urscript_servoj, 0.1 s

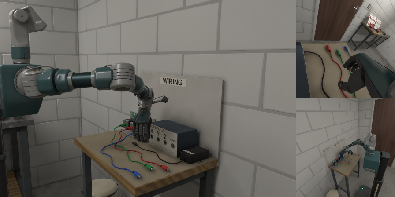R joints 99 49 -118 87 -87 109 3, 483 -348 89, 2 -11 -99, -83 -56 5, 44, tips 15 17 125, 21 76 125, 4 77 125, -12 77 121, -28 79 109. Torso joints 718. Base. Camera -240 -1167 459, 66 74 -16, 75 -66 1
servoj([1.7345, 0.8478, -2.0647, 1.5145, -1.5158, 1.9062, 0.0520])
rq_move(138)
set_thumb([0.015, 0.017, 0.125])
set_index([0.021, 0.076, 0.125])
set_middle([0.004, 0.077, 0.125])
set_ring([-0.012, 0.077, 0.121])
set_little([-0.028, 0.079, 0.109])
set_torso([0.718])
set_base([0.000, 0.000, 0.0000])

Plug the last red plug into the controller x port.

servoj([1.7316, 0.9214, -2.0975, 1.3956, -1.4585, 1.9061, 0.1021])
rq_move(137)
set_thumb([0.015, 0.018, 0.125])
set_base([0.000, 0.000, -0.0003])
